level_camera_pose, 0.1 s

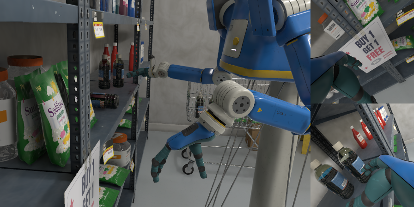R -138 291 1669, -96 27 -10, -6 14 99, 84, tips 15 -2 125, 21 96 126, 4 96 125. L 78 347 633, 0 100 0, 99 0 12, 96, tips 15 12 123, 21 -106 124, 4 -106 125. Base. Camera 384, 1 26 96, 100 -5 0
R465573667404527490494514599084t500500500i500500500m500500500 L519587408500600500599500512096t500500500i500500500m500500500 B500500500

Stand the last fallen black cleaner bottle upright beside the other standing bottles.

R465571652407536488495518598084
